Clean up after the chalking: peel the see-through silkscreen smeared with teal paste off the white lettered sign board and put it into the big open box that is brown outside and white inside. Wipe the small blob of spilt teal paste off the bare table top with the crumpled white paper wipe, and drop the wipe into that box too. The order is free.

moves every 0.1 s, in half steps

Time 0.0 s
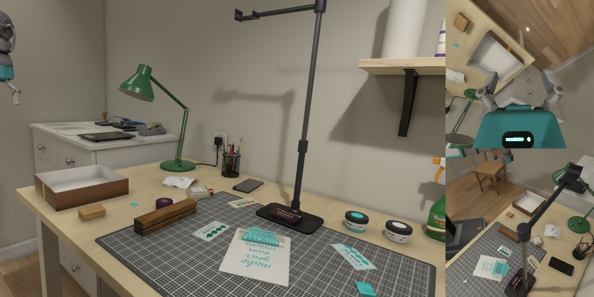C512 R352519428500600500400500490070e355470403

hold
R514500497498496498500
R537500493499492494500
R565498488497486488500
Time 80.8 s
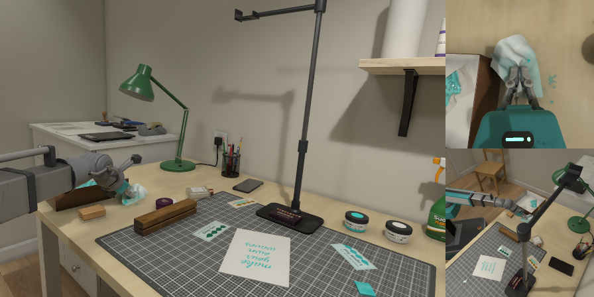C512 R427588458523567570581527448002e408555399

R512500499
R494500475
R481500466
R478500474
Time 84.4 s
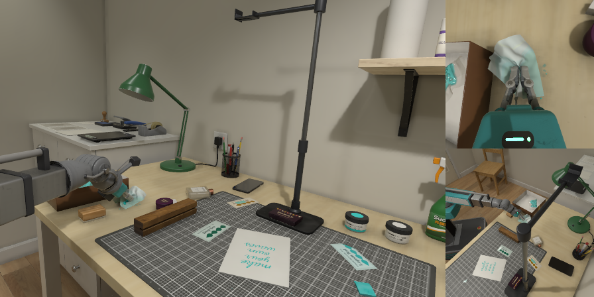C512 R427588451523567570581527448002e409555393

R506500523
R519502532
R524500522
R512500499
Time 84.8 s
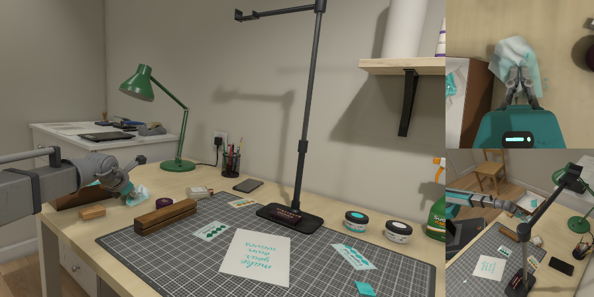C512 R431588456522568570581528448002e411555398

R496500476
R485500466
R480500474
R490500499
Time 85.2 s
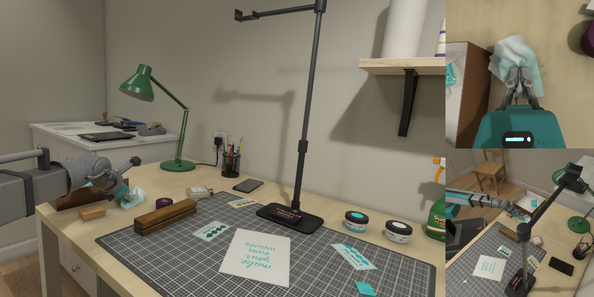C512 R427588451522568570581527448002e409555393

R508500523
R521502530
R524500522
R512500499
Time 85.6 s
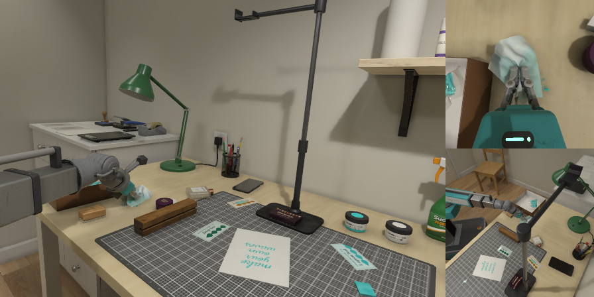C512 R431588456522568570581527448002e412555398

R496500476
R485500470500500500500
R484500480
R494500499
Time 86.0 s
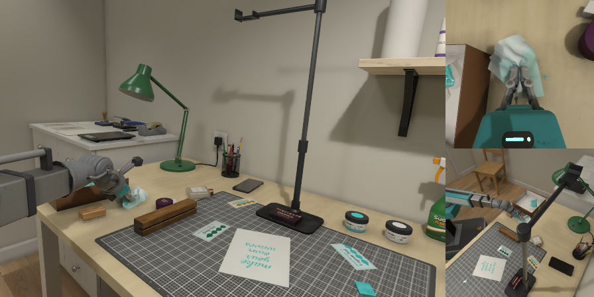C512 R429588451522568570581527448002e410555393

R505498514
R507490515507500495500
R504478504515500489500
R502472500514502479500
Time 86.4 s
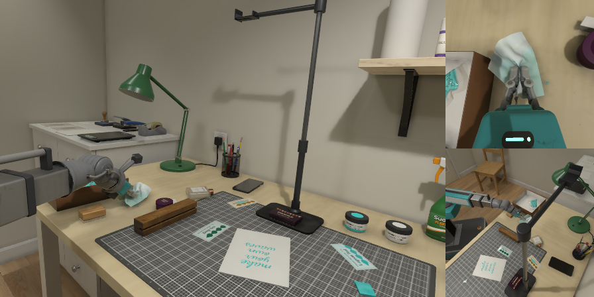C512 R430585453526562574582526449002e410555393

R502472500509504471500
R500474500505504466500
R500476500501506466500
R502478500501506470500
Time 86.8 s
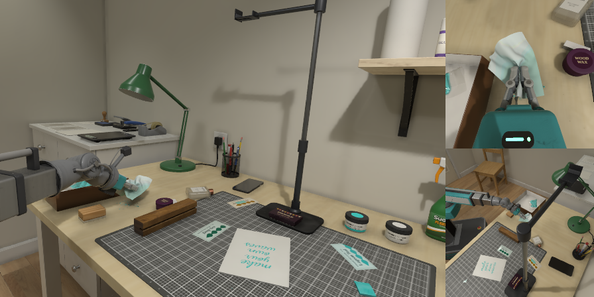C512 R430580453543551575584507447002e403555392

R502482500500504478500
R502490500499502488500
hold
hold
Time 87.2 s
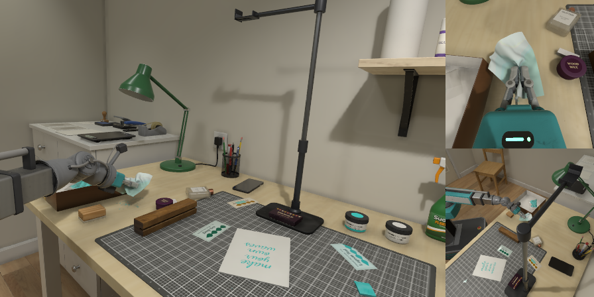C512 R430578453548547574584500446002e401555393

hold
R500498500
R500488500e498488500
R500470500e498470500
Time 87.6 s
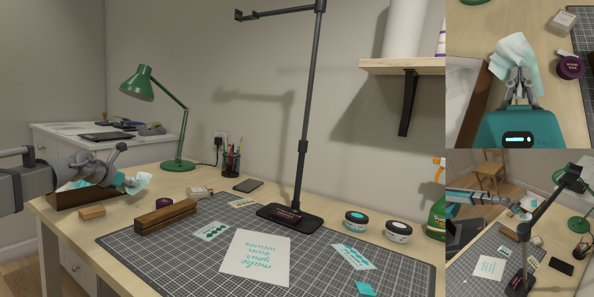C512 R430576453548547574584500446002e401554393

R500456498e498458500
R500454498e498456500
R500460500e498460500
R500474500e498476502
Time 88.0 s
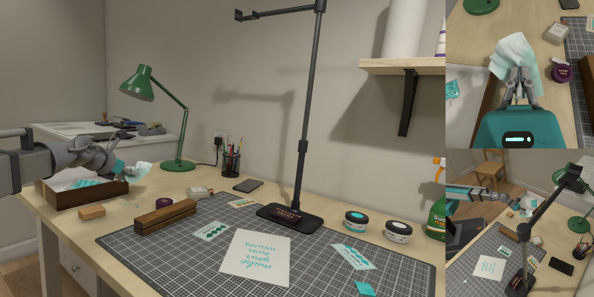C512 R430567453548548574584500446002e401545393

hold
R500500500
hold
hold
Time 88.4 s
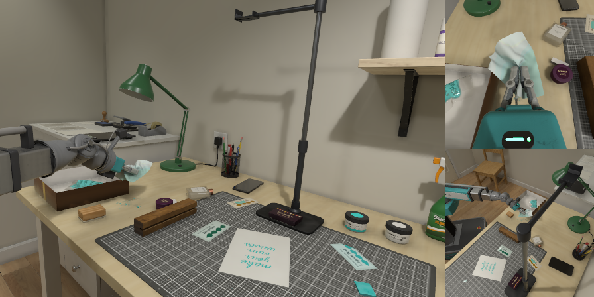C512 R430567453548548574584500446002e401544393

hold
R481498506
R460498514502500498500
R436496522
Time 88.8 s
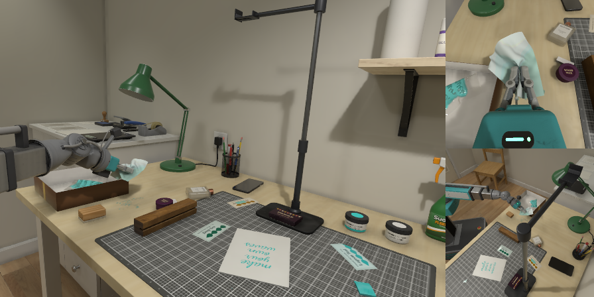C512 R425567455548546574584500446002e397544394

R421496529502500498500
R415494532502498498500
R417496530502498498500
R431496524
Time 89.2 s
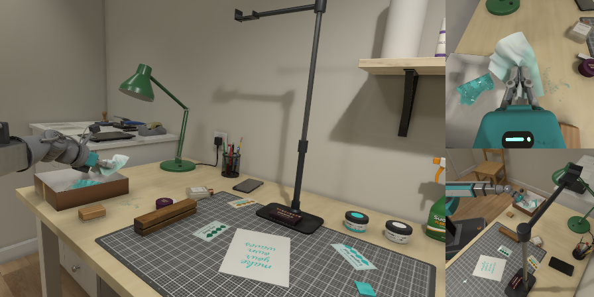C512 R406565462548545575584499446002e382544399

R452498518502500500500
R477498510
hold
R498500500
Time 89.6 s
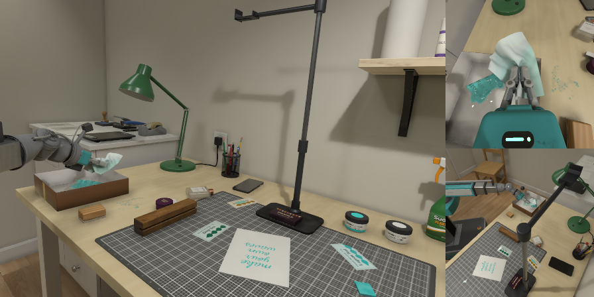C512 R402565463548544575584500446002e377544401

hold
hold
hold
hold
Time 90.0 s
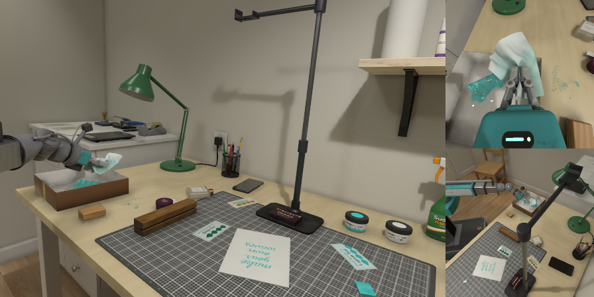C512 R402565463548544575584500446002e377544401

hold
hold
hold
hold
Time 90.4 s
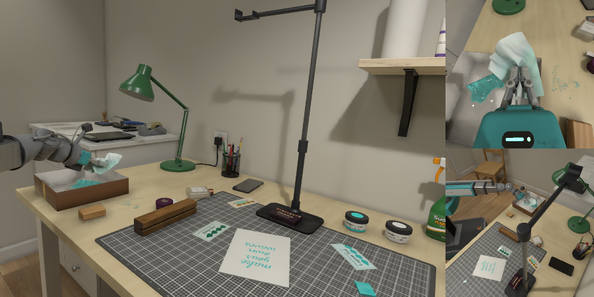C512 R402565463548544575584500446002e377544401

hold
hold
hold
hold
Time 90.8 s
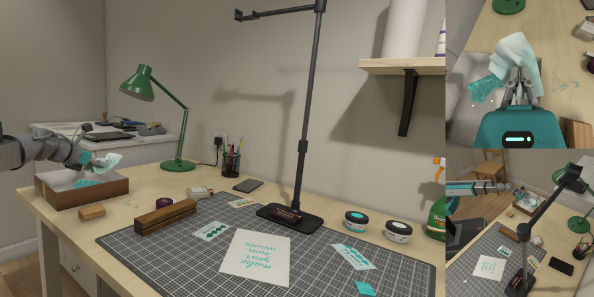C512 R402565463548544575584500446002e377544401

hold
hold
hold
hold
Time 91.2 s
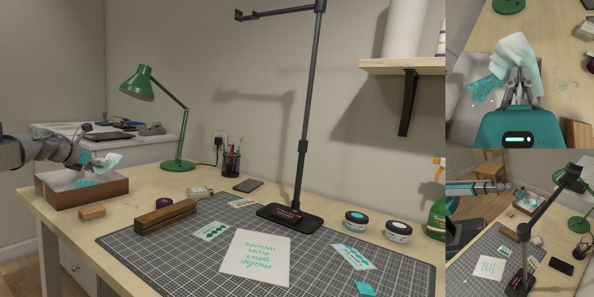C512 R402565463548544575584500446002e377544401

hold
hold
hold
hold
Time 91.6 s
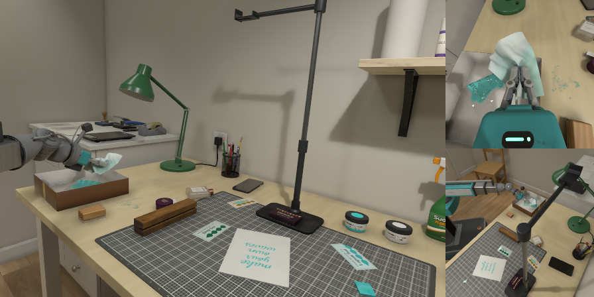C512 R402565463548544575584500446002e377544401

hold
hold
hold
hold
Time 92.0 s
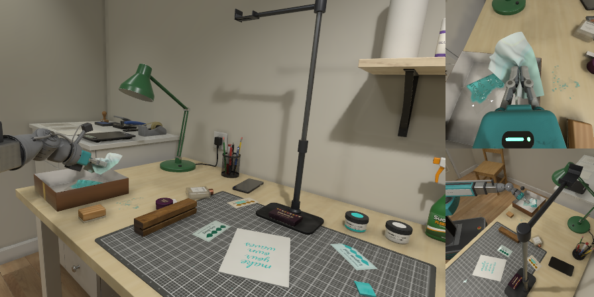C512 R402565463548544575584500446002e377544401

hold
hold
hold
hold
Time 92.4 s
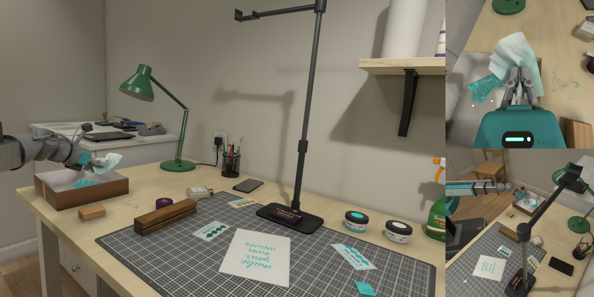C512 R402565463548544575584500446002e377544401

hold
hold
hold
hold
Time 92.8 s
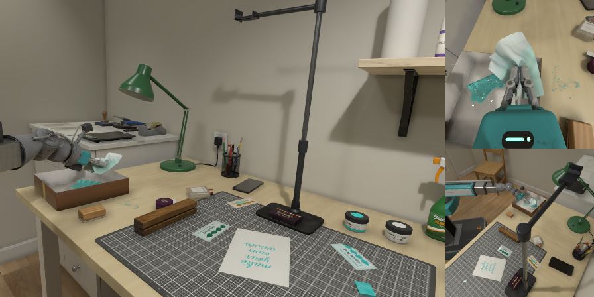C512 R402565463548544575584500446002e377544401

hold
hold
hold
hold
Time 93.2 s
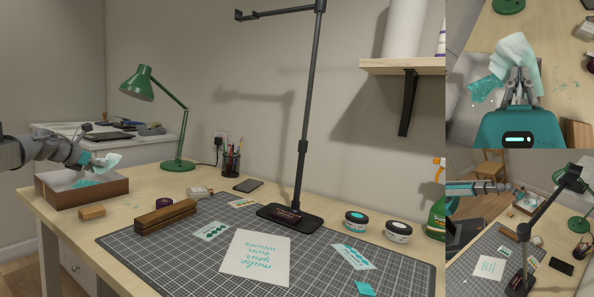C512 R402565463548544575584500446002e377544401

R523500492
R546502484
R571504474498500500500
R587508468494502503500
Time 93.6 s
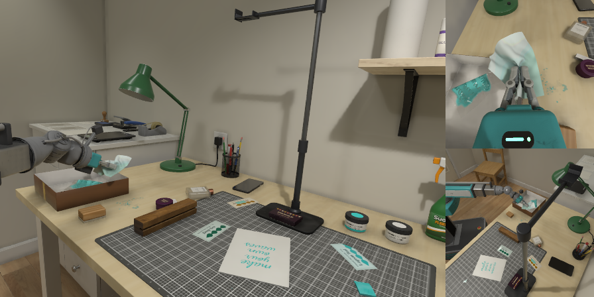C512 R413566459548546575584500446002e384544399

R587520468487502509500
R573534473481500512500
R546532482483500510500
R523522490487500509500
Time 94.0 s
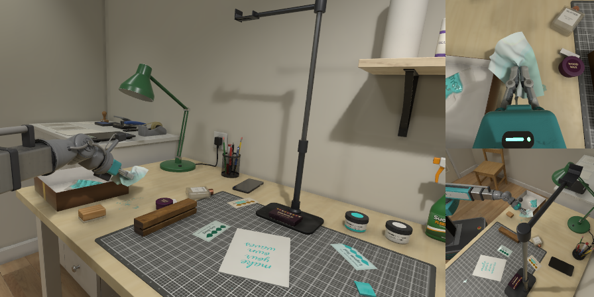C512 R427572454544558569584500446002e399544396

R509510495
hold
R500500500
hold
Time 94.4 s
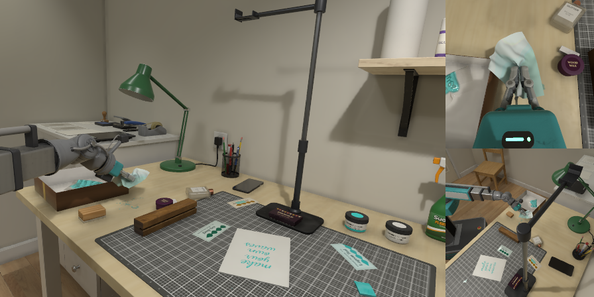C512 R428573454543559568584500446002e400544396

hold
R500506500
R500518500e498518502
R500532500e498530502
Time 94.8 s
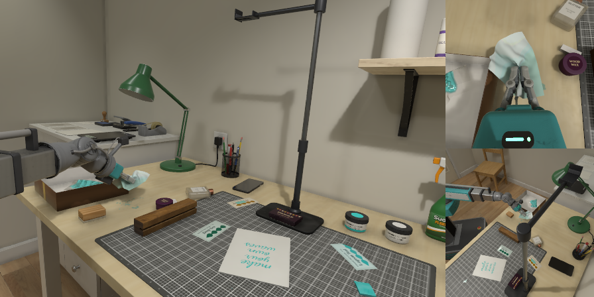C512 R428575454544559568584500446002e401546397

R500534500e498534502
R500526500e498526502
hold
hold
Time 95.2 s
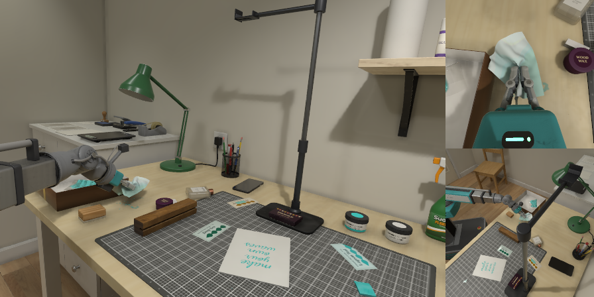C512 R428580454544559568584500446002e400551397

hold
hold
hold
R498512500491500505500
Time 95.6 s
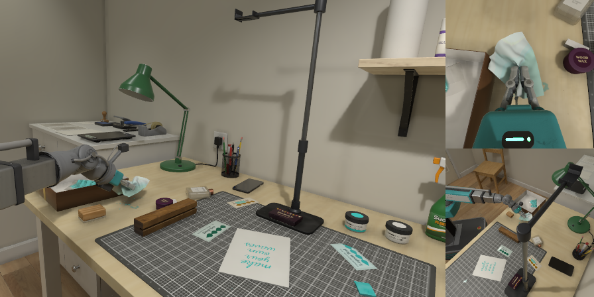C512 R428580454543560567584500446002e400551397

R498524500485500511500
R500528500481500512500
R500528498481500512500
R500524498483500510500
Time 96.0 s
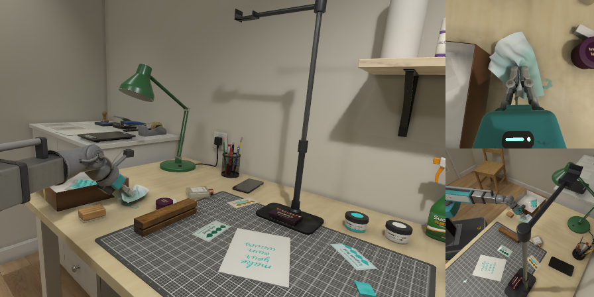C512 R427586454537572558584500446002e403551401

R500516500487500509500
R500510502491500505500
R502504504
R506502499
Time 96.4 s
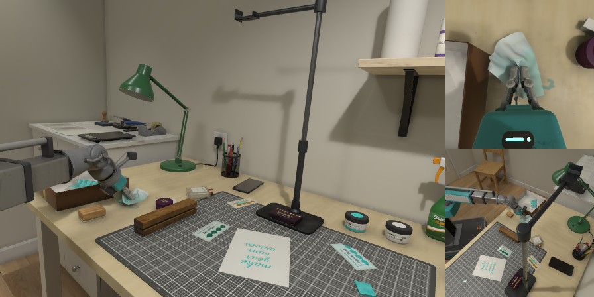C512 R427588454535576554584500446002e404551403

R511500491
R503500486
R495500487
R486500495498500500500
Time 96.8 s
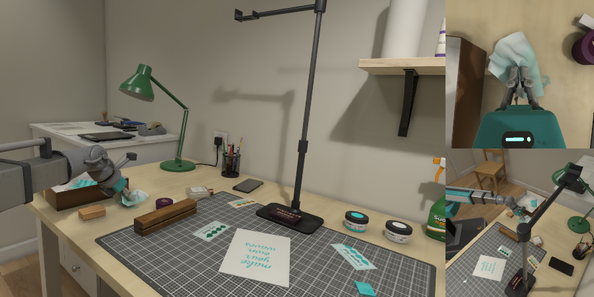C512 R428588452535576554584500446002e405551401

R484500502
R489500509
R497500512500500502500
R503500508
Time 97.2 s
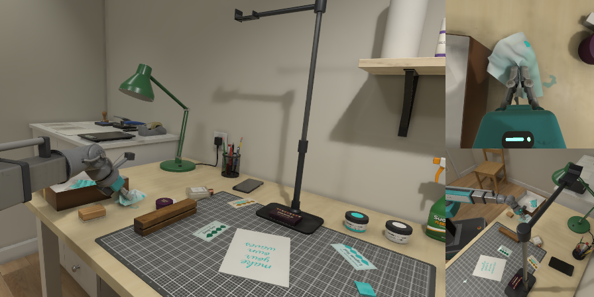C512 R426588454535577554584500446002e403551403

R510500503
R513500495
R511500489
R503500484
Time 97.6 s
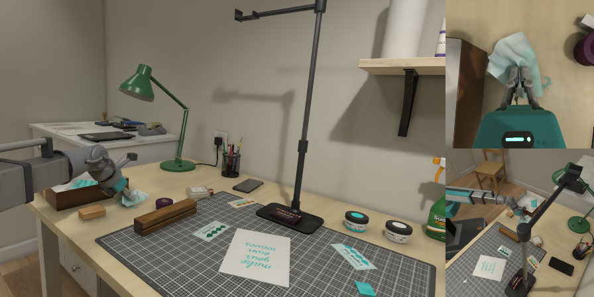C512 R428588452534577554584500446002e405551402

R495500486
R489500493
R486500501
R489500509
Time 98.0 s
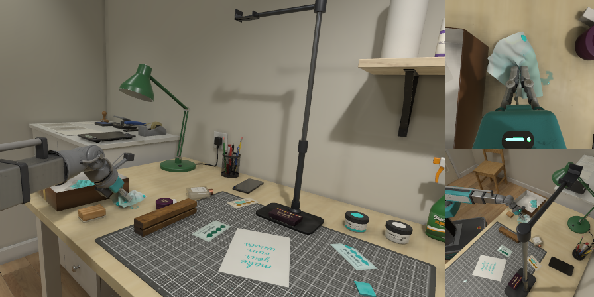C512 R426588451535577554584500446002e403551400

R495500512
R503500510
R510500503
R514500495
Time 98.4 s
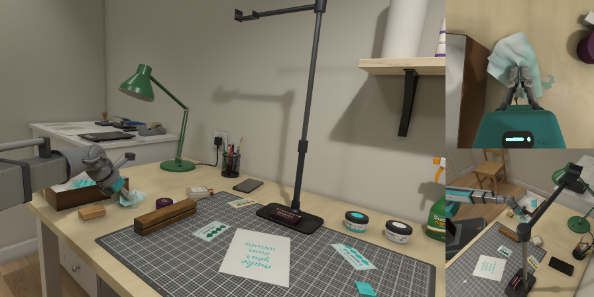C512 R427588452535577554584500446002e403551402

R511500487
R503500484
R495500486
R489500493
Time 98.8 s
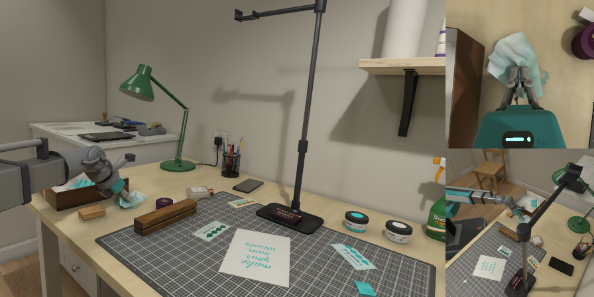C512 R427588450535577554584500446002e404551399

R484500502
R487500509
R495500512
R505500509
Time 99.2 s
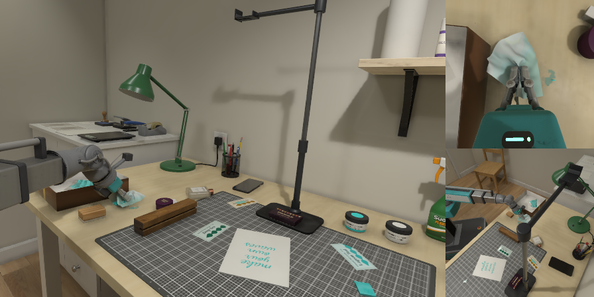C512 R425588451535577554584500446002e402551400

R512500503
R513500495
R511500489
R503500484
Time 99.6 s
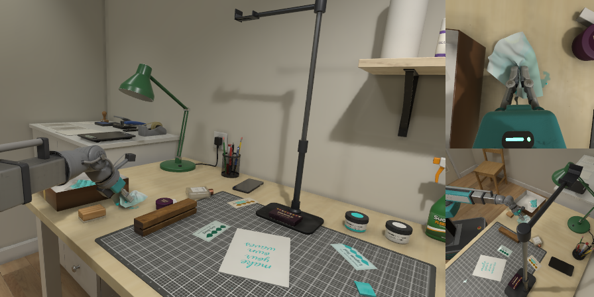C512 R427588450534577554584500446002e404551400

R495500486
R489500493
R486500503
R487500509
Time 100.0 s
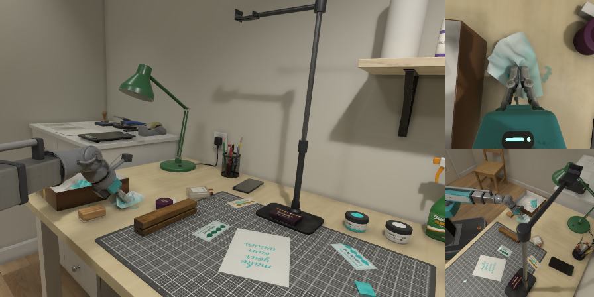C512 R425588449535577554584500446002e402551398

R493500511
R497500508
hold
hold
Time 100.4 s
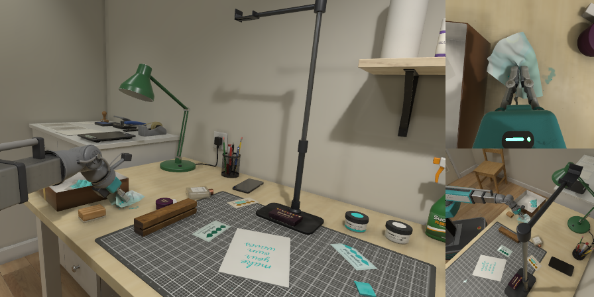C512 R424588450535577554584500446002e402551400

hold
hold
R511500493
R519502488498500502500
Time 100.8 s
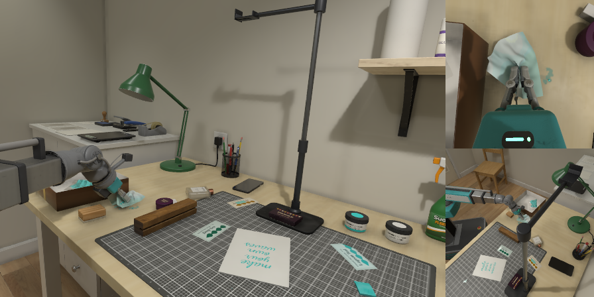C512 R426589449534577553584500446002e402551399

R511502491
R494500497
R488500503
R487500511
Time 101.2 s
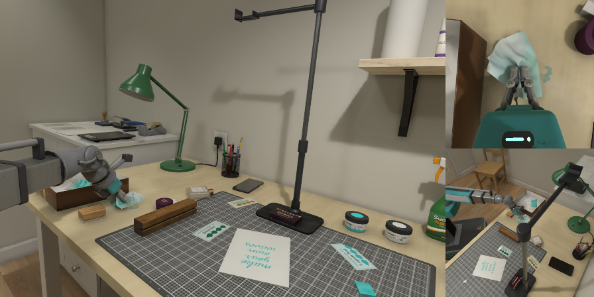C512 R425589449534577553584500446002e402551399

R497500516
R505500514
R511500507
R516500501
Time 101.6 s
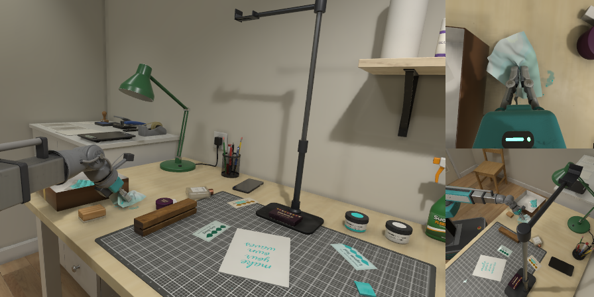C512 R426589451534578553584500446002e403551401

R513500493
R507500489
R497500490
R490502495
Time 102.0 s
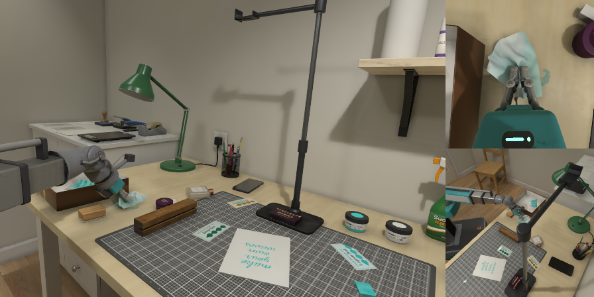C512 R426589449534577553584500446002e404551399

R486502501
R485500507
R493500511
R503502510
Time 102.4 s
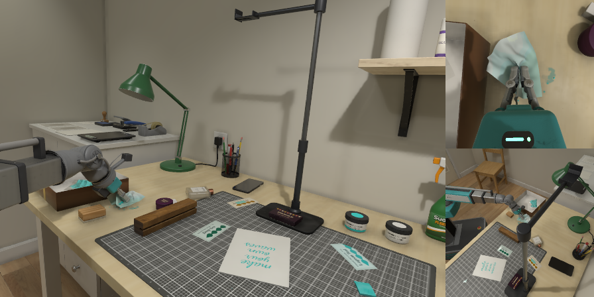C512 R425589451534578553584500446002e402551400

R510502503
R514500495
R513500489
R505500484
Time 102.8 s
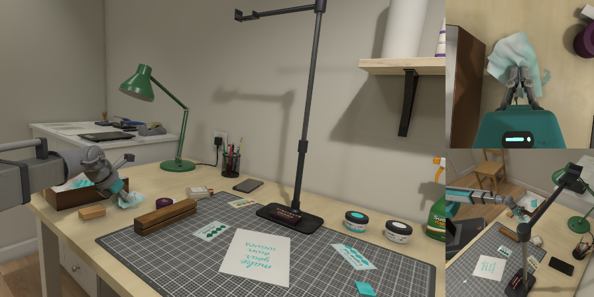C512 R427589449534577553584500446002e404551399

R495500486
R487500489
R484502499
R487502507
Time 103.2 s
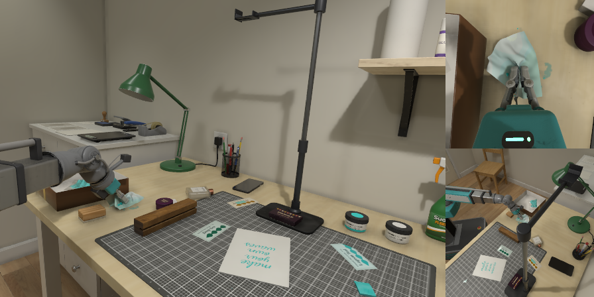C512 R424589448534578553584500446002e402551397

R495502512
R501500510
R510500503
R514502495
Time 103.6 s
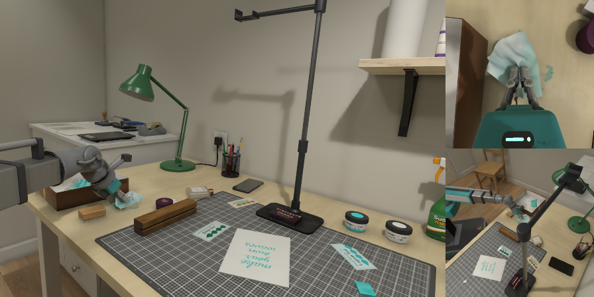C512 R425589449534578553584500446002e402551399

R513500489
R505500484
R497500486
R489500491
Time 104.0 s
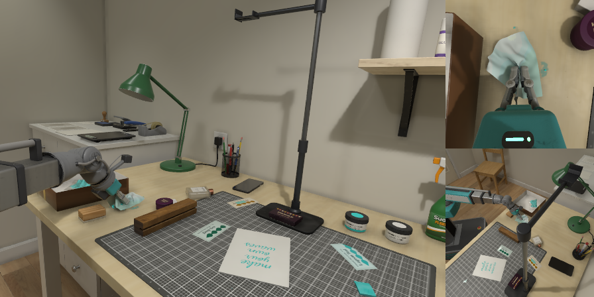C512 R425589446534577553584500446002e403551396

R486502499
R486502505
R493500509
R503500508
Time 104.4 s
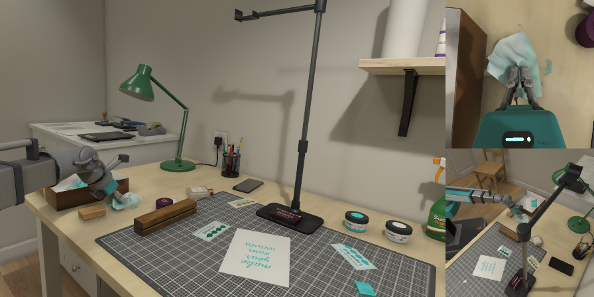C512 R423589447534578553584500446002e401551396

R510502503
R511502495
hold
hold
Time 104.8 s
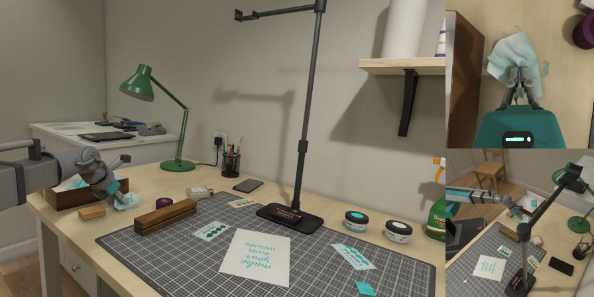C512 R425589446534578553584501446002e402551396

hold
hold
hold
hold
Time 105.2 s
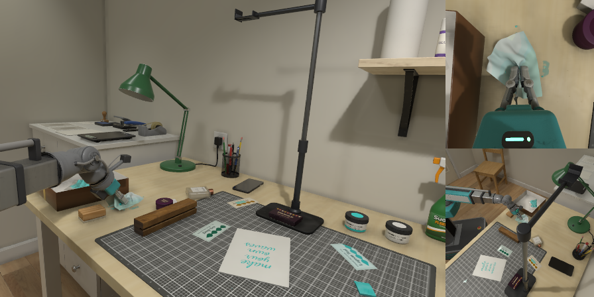C512 R425589446534578553584501446002e402551396

hold
R514490497507502495500
R529480495513506489500
R547482488511508491500
